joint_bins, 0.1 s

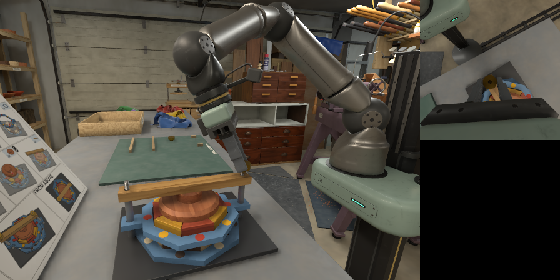R joints 31 44 61 95 -18 79 -122, 483 132 135, -39 18 -90, 41 91 0, 31. Torso joints 520. Base. Camera 646 517 293, -24 -93 -27, -97 24 1

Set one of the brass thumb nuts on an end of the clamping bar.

128 128 128 128 128 128 128 42 128 128 128 128
